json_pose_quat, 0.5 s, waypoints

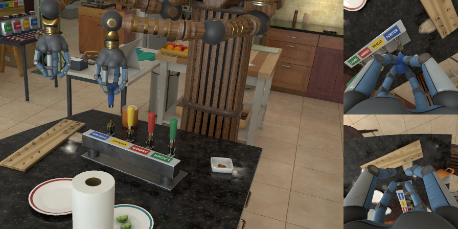R 782 -474 301, 0 0 -100, -49 87 0, 42, tips 0 -31 179, 31 0 179, 1 31 178, -31 0 179. L 783 -174 293, -1 0 -100, 15 -99 0, 22, tips 0 21 178, 20 0 179, 0 -21 178, -21 0 178. Base. Camera 2074 653 860, -85 -36 -40, -42 90 8
{"right": {"position": [0.782, -0.474, 0.301], "rotation": [0.000, -0.255, 0.967, 0.002], "gripper": 0.042, "thumb": [0.000, -0.031, 0.179], "index": [0.031, 0.000, 0.179], "middle": [0.001, 0.031, 0.178], "ring": [-0.031, 0.000, 0.179]}, "left": {"position": [0.783, -0.174, 0.293], "rotation": [0.001, -0.997, -0.075, 0.004], "gripper": 0.022, "thumb": [0.000, 0.021, 0.178], "index": [0.020, 0.000, 0.179], "middle": [0.000, -0.021, 0.178], "ring": [-0.021, 0.000, 0.178]}, "base": [0.000, 0.000, 0.000]}

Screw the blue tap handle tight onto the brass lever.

{"right": {"position": [0.782, -0.474, 0.302], "rotation": [0.000, -0.255, 0.967, 0.000], "index": [0.031, -0.001, 0.178]}, "left": {"position": [0.783, -0.174, 0.274], "rotation": [0.000, -0.997, -0.075, 0.000], "gripper": 0.007, "thumb": [-0.002, 0.010, 0.172], "index": [0.005, 0.001, 0.171], "middle": [0.000, -0.004, 0.169], "ring": [-0.004, 0.000, 0.169]}, "base": [0.000, 0.000, -0.001]}
